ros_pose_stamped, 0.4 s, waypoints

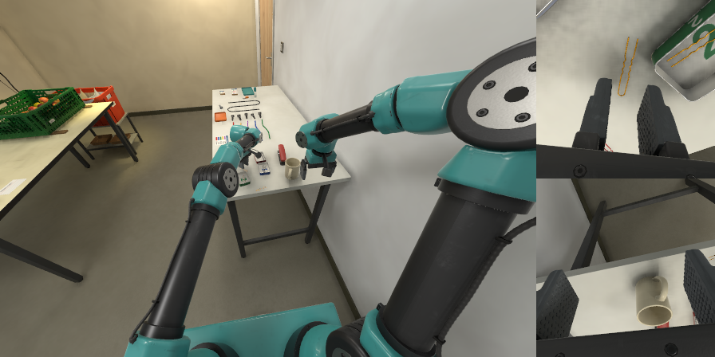R 527 -269 216, 0 0 -100, 0 100 0, 94. L 832 13 44, 0 0 -100, -72 69 0, 26. Camera 51 -12 685, 71 -10 -70, -15 -99 0
right_pose: {position: {x: 0.5269, y: -0.2695, z: 0.2161}, orientation: {x: 0.000, y: 1.000, z: 0.000, w: 0.000}}
right_gripper: {position: 0.0940}
left_pose: {position: {x: 0.8319, y: 0.0129, z: 0.0438}, orientation: {x: -0.394, y: 0.919, z: 0.002, w: 0.001}}
left_gripper: {position: 0.0261}

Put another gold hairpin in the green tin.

right_pose: {position: {x: 0.5268, y: -0.2698, z: 0.2160}, orientation: {x: 0.000, y: 1.000, z: 0.000, w: 0.000}}
left_pose: {position: {x: 0.8418, y: 0.0223, z: 0.0123}, orientation: {x: -0.398, y: 0.918, z: 0.003, w: 0.006}}
left_gripper: {position: 0.0249}
